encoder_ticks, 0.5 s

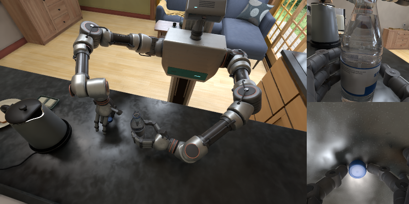R joints -54 131 46 86 -66 78 -145, 573 -353 18, 0 0 -100, 99 -15 0, 30, tips 0 -26 145, 23 78 145, 0 22 146, -23 77 145. L joints 99 3 -118 51 -147 -61 -16, 627 -169 90, -22 -97 0, -97 22 0, 59, tips 0 42 145, 23 -35 147, 0 -35 147, -23 -35 147. Torso joints 571. Camera 928 -48 677, -62 -13 -77, -25 97 4
1430,3541,2575,3028,1297,2931,395,30,0,-26,145,23,78,145,0,22,146,-23,77,145,3179,2082,710,2631,376,1351,1860,59,0,42,145,23,-35,147,0,-35,147,-23,-35,147,571

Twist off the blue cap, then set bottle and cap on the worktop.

1500,3546,2580,2995,1333,3011,366,55,0,-38,145,23,99,132,0,36,146,-23,102,130,3197,2149,697,2653,365,1303,1871,96,0,57,145,23,-55,147,0,-56,147,-23,-56,147,571
